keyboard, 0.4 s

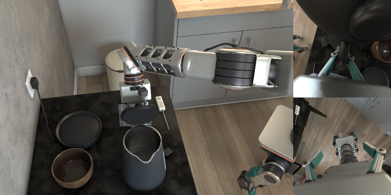R 512 506 958, 0 100 0, 60 0 80, 144. L -34 802 594, 8 87 -48, -99 0 -15, 16. Camera 1690, -1 73 69, 100 1 0

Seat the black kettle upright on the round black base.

L> r27 w2 x16
